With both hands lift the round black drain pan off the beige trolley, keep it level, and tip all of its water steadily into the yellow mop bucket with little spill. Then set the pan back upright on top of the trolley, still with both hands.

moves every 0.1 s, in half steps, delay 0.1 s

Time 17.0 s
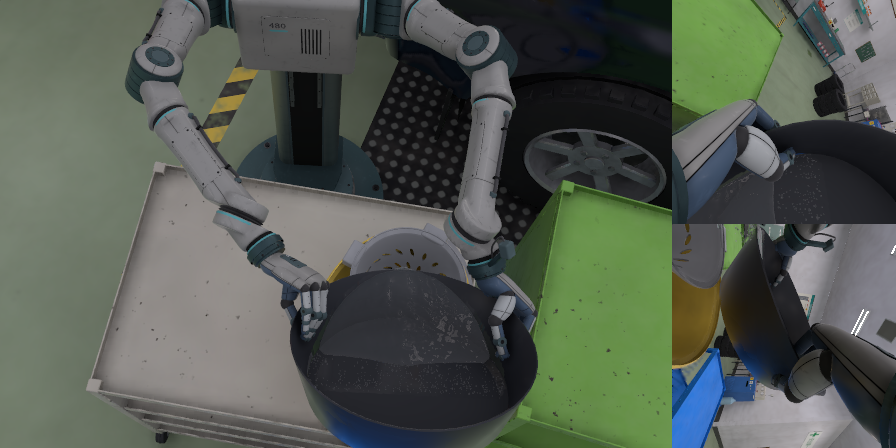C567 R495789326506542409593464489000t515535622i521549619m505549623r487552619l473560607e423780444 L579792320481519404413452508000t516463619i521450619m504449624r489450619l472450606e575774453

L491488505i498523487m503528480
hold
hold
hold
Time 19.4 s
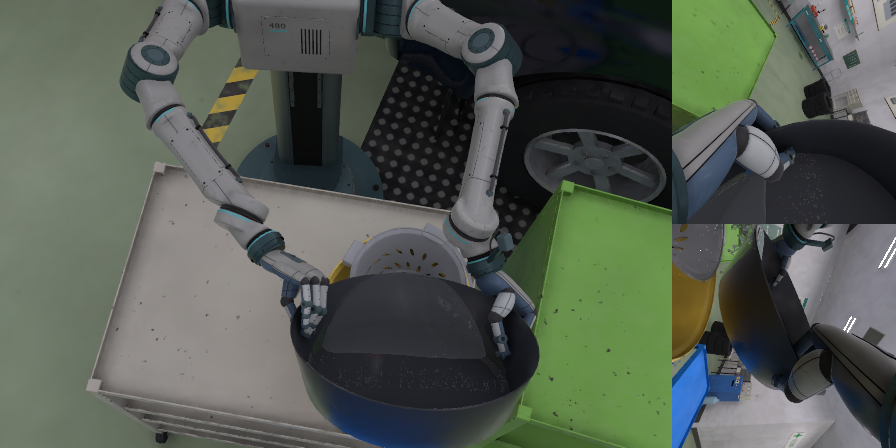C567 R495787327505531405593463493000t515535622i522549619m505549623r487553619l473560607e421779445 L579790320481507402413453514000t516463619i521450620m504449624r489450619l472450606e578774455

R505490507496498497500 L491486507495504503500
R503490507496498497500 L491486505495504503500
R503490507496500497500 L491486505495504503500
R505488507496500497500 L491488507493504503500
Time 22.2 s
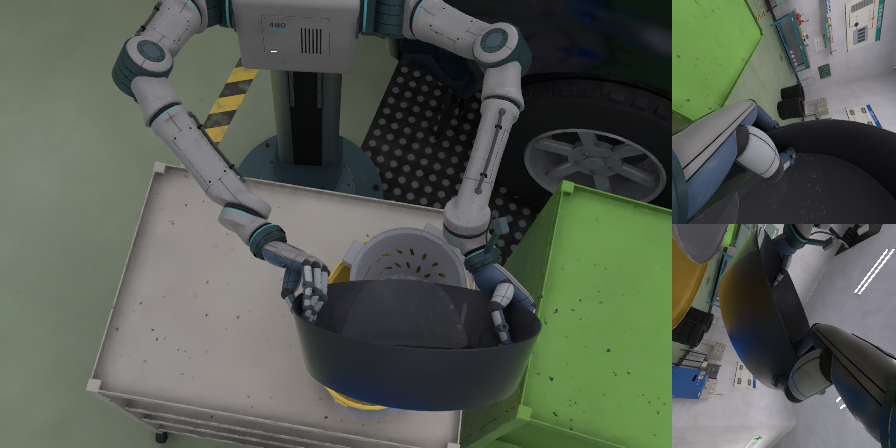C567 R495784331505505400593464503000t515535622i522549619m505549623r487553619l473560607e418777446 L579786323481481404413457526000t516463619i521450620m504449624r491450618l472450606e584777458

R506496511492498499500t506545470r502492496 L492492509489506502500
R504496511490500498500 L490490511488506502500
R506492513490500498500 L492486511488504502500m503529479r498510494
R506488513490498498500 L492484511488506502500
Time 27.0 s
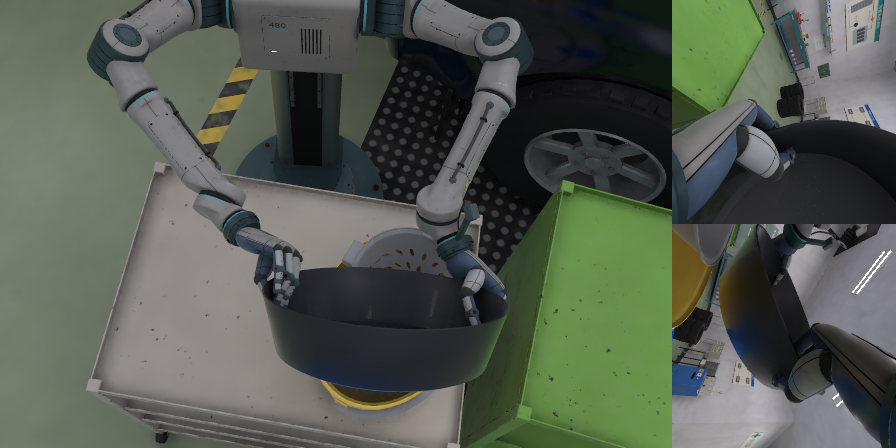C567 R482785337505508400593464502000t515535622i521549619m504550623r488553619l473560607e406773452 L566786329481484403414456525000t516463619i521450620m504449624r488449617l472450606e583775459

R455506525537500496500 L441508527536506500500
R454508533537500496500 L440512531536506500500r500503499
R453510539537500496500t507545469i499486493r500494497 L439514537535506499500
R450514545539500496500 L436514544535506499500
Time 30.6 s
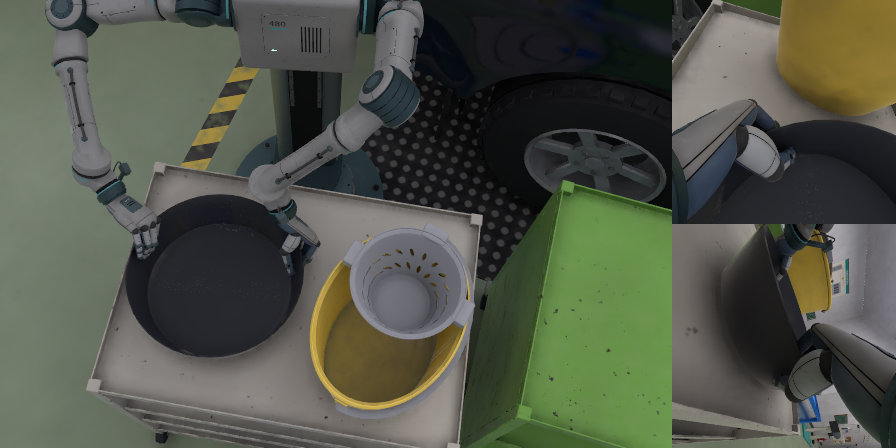C567 R404880396504580440590471466000t515536621i522550620m504550623r488554619l473560607e363822510 L487884386477565428411456489000t516463619i521450620m504449624r487450618l472450606e531785437

Rt508544470m502481488
hold
hold
hold
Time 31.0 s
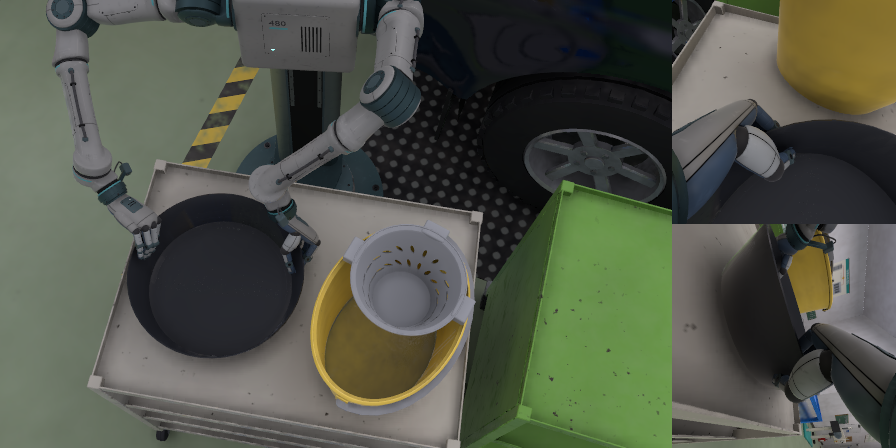C567 R404881397504580440589471466000t515536622i522550620m504550623r488554619l473560607e363822510 L487884387477568430411457487000t516463619i521449620m504449624r488449618l472450606e531786437

Lt506466478i497525486m502518490
hold
hold
Rt503525489i499492497m501490495r500497499 L497510493t502482491i498513494m501510495r500501500
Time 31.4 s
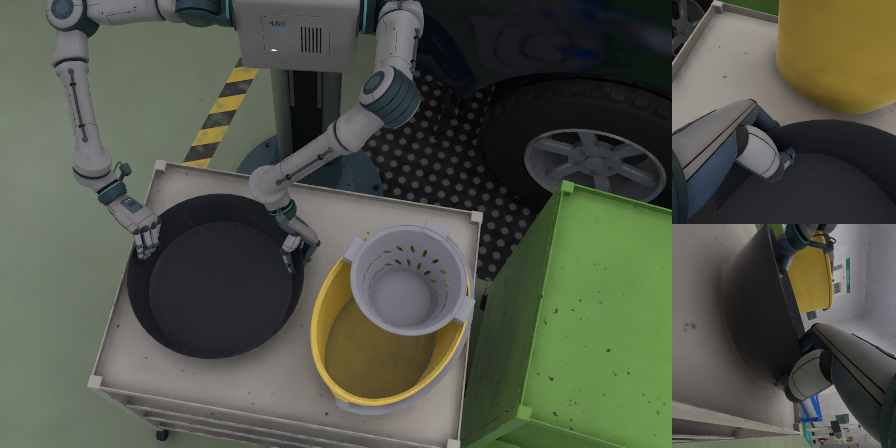C567 R404881396504580440589471466000t515536622i522550620m504550623r488554619l473560607e363822510 L487885387477568430411457487000t516462619i521449620m504448625r488449618l472450606e531786437

Rt500499500i500499500m500499500r500500499 Lt500501501i500501500m500501500
Rt500498500i500502501m499502500r500502500l500502500 Lt500503500i499499500m500499499r500498500l500498501
Rt500497499i500504501m499504500r500504500l500505500 Lt500504500i495497501m500496499r500496500l500496501
Rt500493499i500513503m499513499r500509500l500511501 Lt498510501i498490502m500487498r500490500l500488502
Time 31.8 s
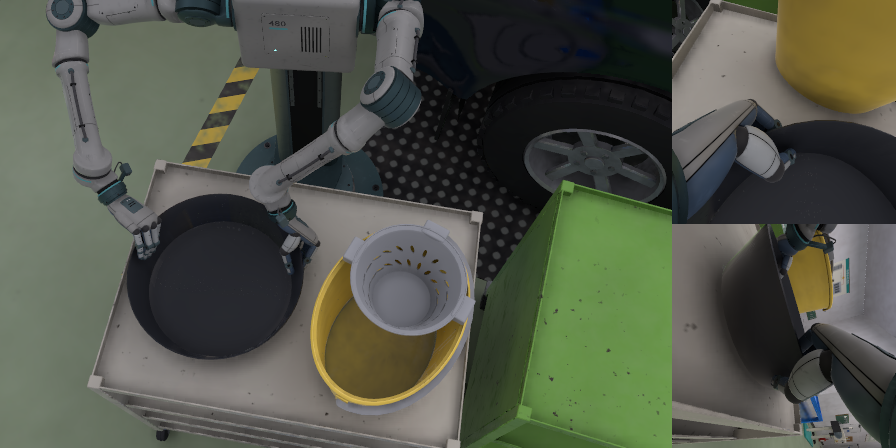C567 R404881397504580440589471466003t515533622i522551620m505551623r488555619l473561607e363822510 L486885386476567429411456488003t517465619i523447621m503445626r487447618l472450606e532786437

Rt501481499i500524503m500521500r500520501l499518499 Lt497525502i498476502m501475497r500476501l500473501
Rt501477499i499520502m499524500l500515499 Lt497530502i499469501m502479498r501480501l500475500
Rt500488500i499516500m500516500l500511498 Lt497526500i499482500m501486499l501486499
Rt499498500m500508500r499508500 Lt498516498i500495499m500496500r500493500l501492499
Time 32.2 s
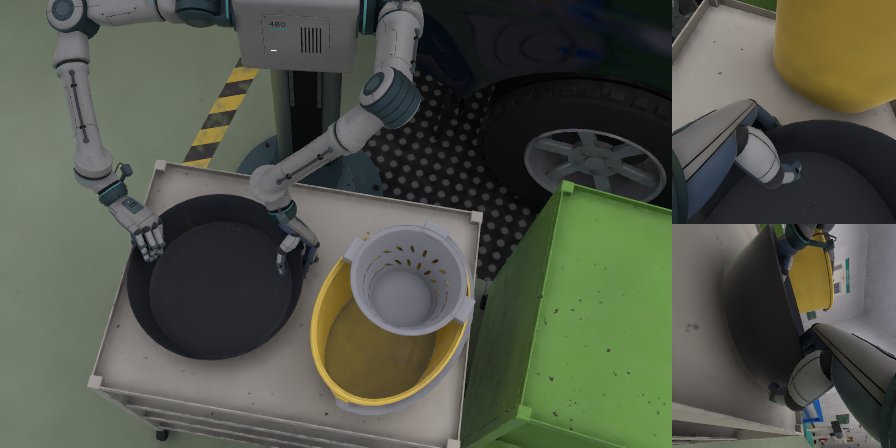C567 R404882397504580440589470466038t516518621i522572624m504571623r488572620l472577607e363823510 L486885386475564427411455490047t516486622i521425624m504424623r487427619l471427608e532786437

Rm500503500l500501500 Lt498508498
Rm500501500 Lt498501499m500501500
Lt499496500i500501500m500501500
Lt499493500
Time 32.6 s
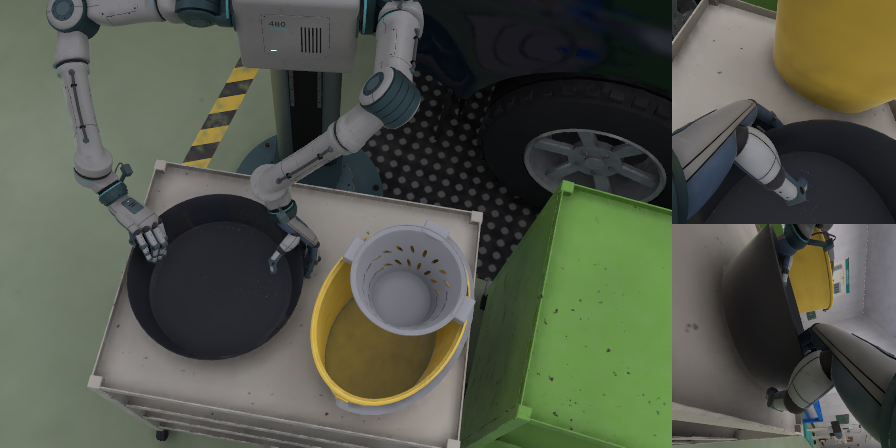C567 R404882397504580440589470466048t515515622i521579623m504579623r487579620l472581606e363823510 L486885386475563427412454491067t514503620i521420623m504420623r487421619l473419607e531786437

Lt500491500
Lt500492500
Lt500492500
Lt499496500l499499500
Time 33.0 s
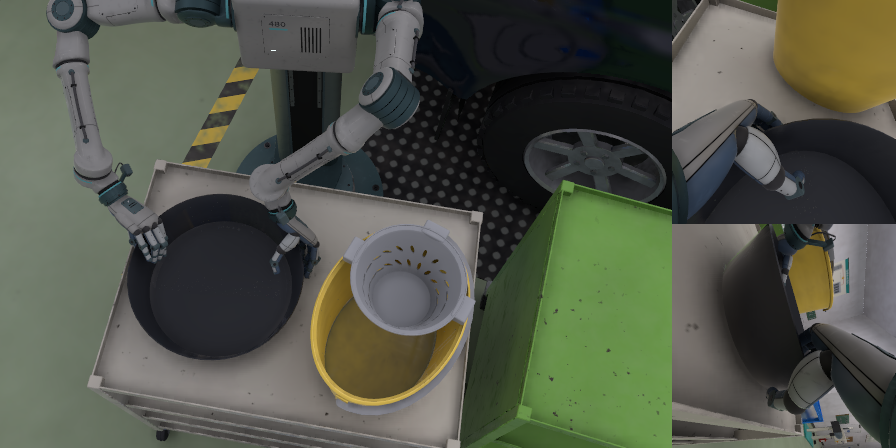C567 R404882397504580440589470466048t515516621i521579623m504579623r487580620l472581607e363823510 L486885386475563427411454491057t515493620i521421623m504421623r487420619l473419607e531786437

L502508498
Lt499500501
hold
Ll498499500
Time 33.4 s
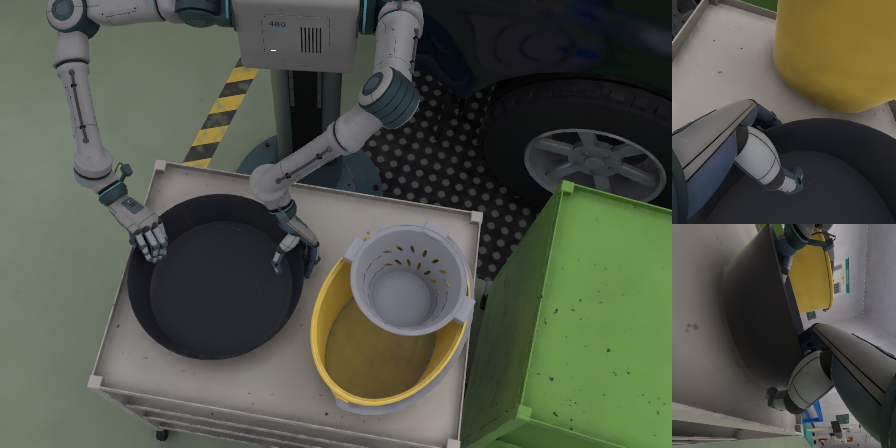C567 R404882397504580440589470466048t515516621i521579623m504579623r487580620l472581607e363823510 L486885386475563427411454491054t515490620i521421623m504421623r487420619l473419607e531786437

hold
hold
hold
Ll498498500
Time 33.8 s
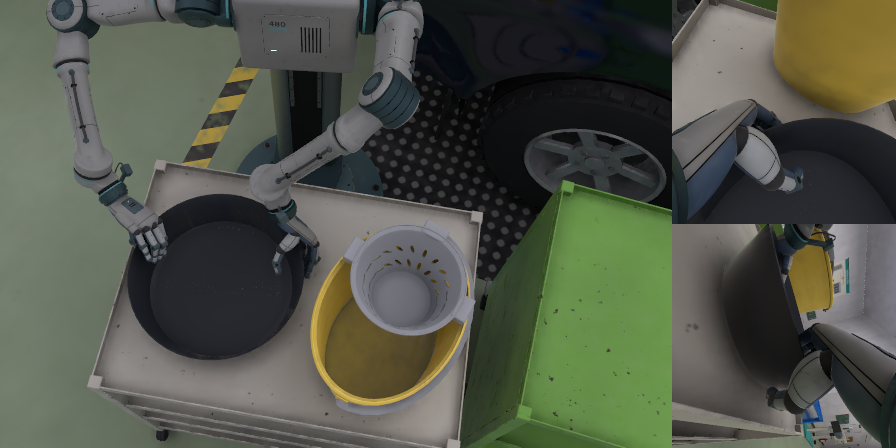C567 R404882397504580440589470466048t515516621i521579623m504579623r487580620l472581607e363823510 L486885386475563427411454491054t515490621i521421623m504421623r487420619l473419607e531786437

hold
Ll497498500
hold
hold
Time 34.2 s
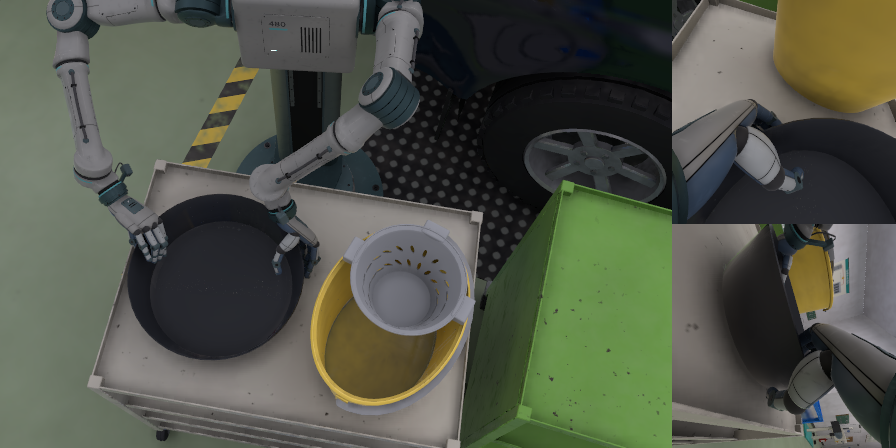C567 R404882397504580440589470466048t515516621i521579623m504579623r487580620l472581607e363823510 L486885386475563427411454491054t515490621i521421623m504421623r487420619l473419607e531786437

hold
hold
hold
hold
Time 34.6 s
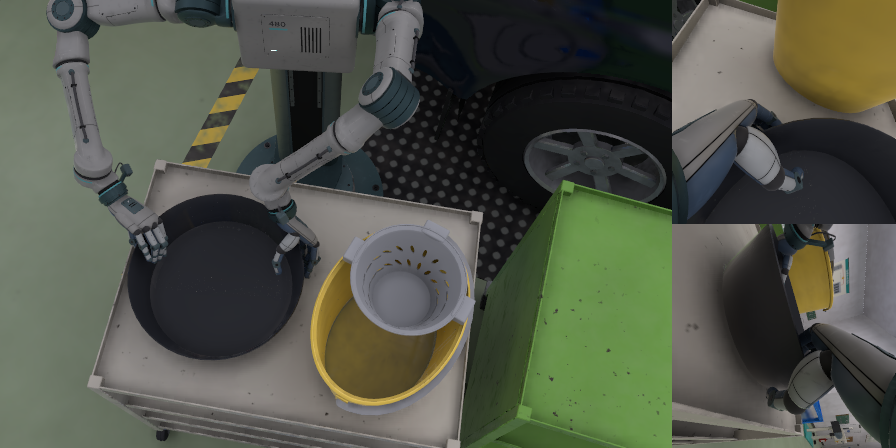C567 R404882397504580440589470466048t515516621i521579623m504579623r487580620l472581607e363823510 L486885386475563427411455491054t515490621i521421623m504421623r487420619l473419607e531786437

hold
Ll496498499
hold
hold
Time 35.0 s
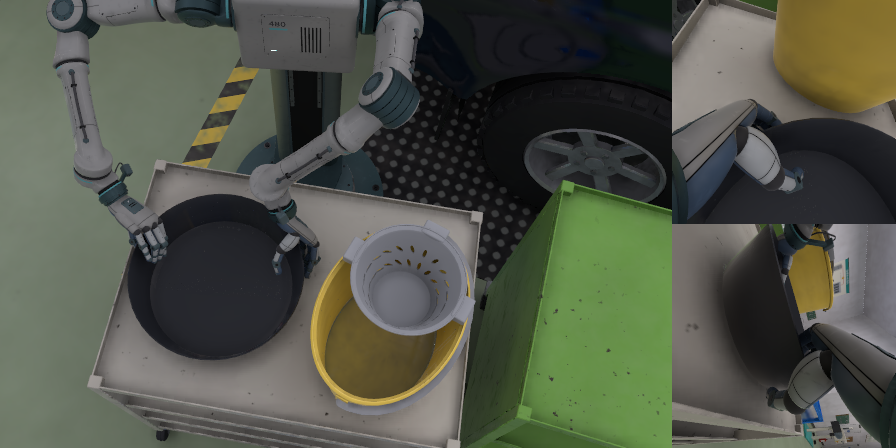C567 R404882397504580440589470466048t515516621i521579623m504579623r487580620l472581607e363823510 L486885386475563427411455491054t515490621i521421623m504421623r487420619l473419607e531786437

Lt500500499
hold
hold
hold
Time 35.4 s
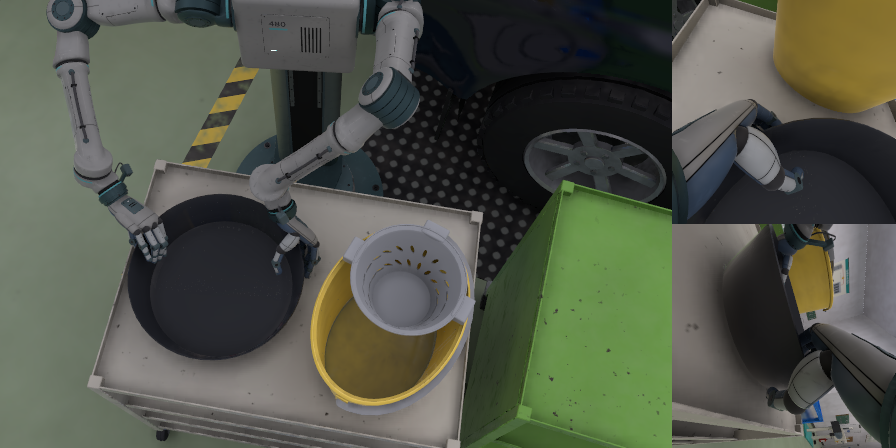C567 R404882397504580440589470466048t515516621i521579623m504579623r487580620l472581607e363823510 L486885386475563427411455491054t515490620i521421623m504421623r487420619l473419607e531786437

Lt500500501
Ll496497499
hold
hold
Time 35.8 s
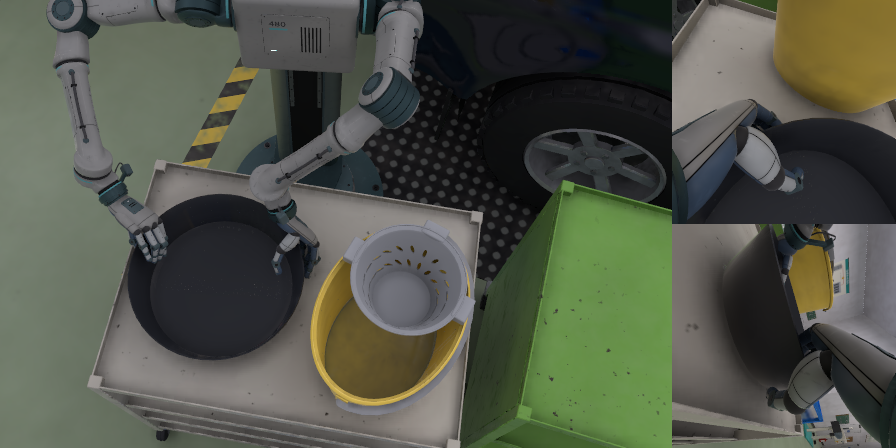C567 R404882397504580440589470466048t515516621i521579623m504579623r487580620l472581607e363823510 L486885386475563427411455491054t515490621i521421623m504421623r487420619l473419607e531786437

hold
hold
hold
hold
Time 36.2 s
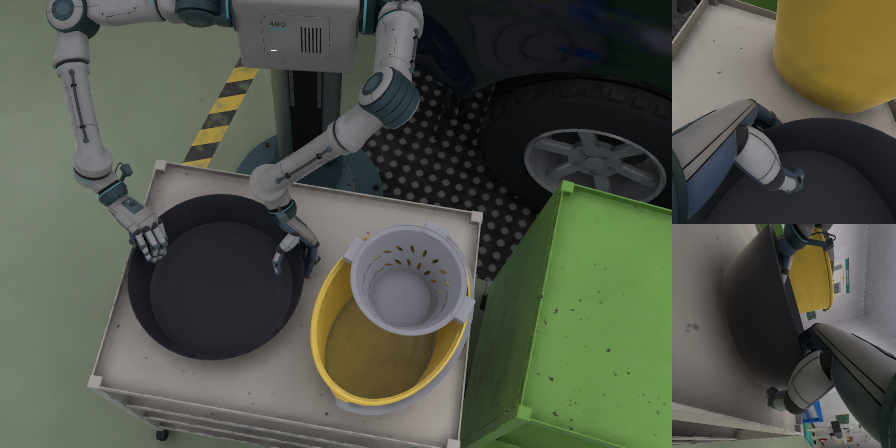C567 R404882397504580440589470466048t515516621i521579623m504579623r487580620l472581607e363823510 L486885386475563427411455491054t515490621i521421623m504421623r487420619l473419607e531786437

hold
R498496500 L504502499
R496486499 L506490499
R495468503 L510466502l496498499
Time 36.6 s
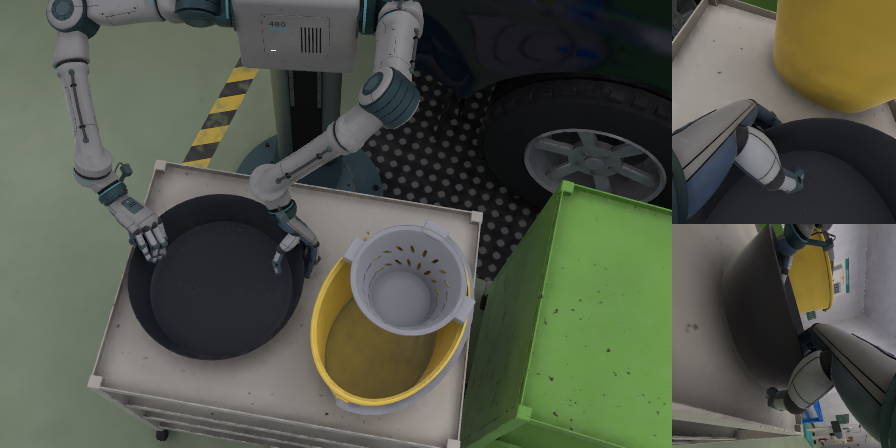C567 R404881397504580440589470466048t515516621i521579623m504579623r487580620l472581607e363822510 L486884386475563427411455491054t515490621i521421623m504421623r487420619l472419607e531786437

R493446507 L512438504t500499500l500501500
R490432511 L513420508t500496501l502502500
R488422514 L510412512t500494501l504503501
R486418522 L509410520
